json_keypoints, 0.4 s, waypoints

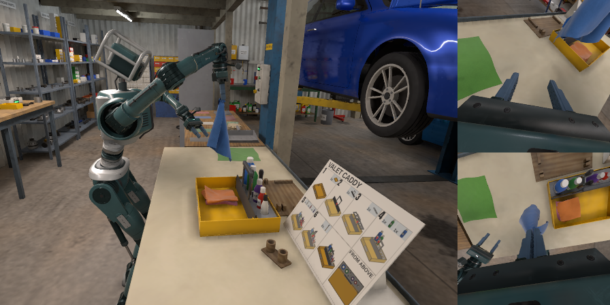R 505 -138 426, 13 0 -99, 0 -100 0, 3. L 430 123 171, 54 -62 -57, -71 -70 8, 60. Base. Camera 306 -1448 588, 17 93 -31, 99 -16 4
{"right": {"points": [489.0, -138.5, 544.7, 505.0, -126.9, 425.7, 505.0, -149.9, 425.7]}, "left": {"points": [364.7, 196.8, 239.0, 401.3, 94.7, 174.0, 458.3, 150.8, 167.4]}, "base": [0.0, 0.0, 0.000]}

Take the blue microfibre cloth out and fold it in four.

{"right": {"points": [502.8, -80.1, 539.1, 517.8, -69.8, 420.0, 517.9, -89.8, 420.0]}, "left": {"points": [369.4, 202.8, 229.7, 392.5, 93.7, 169.8, 459.5, 138.0, 168.9]}, "base": [0.0, 0.2, 0.000]}
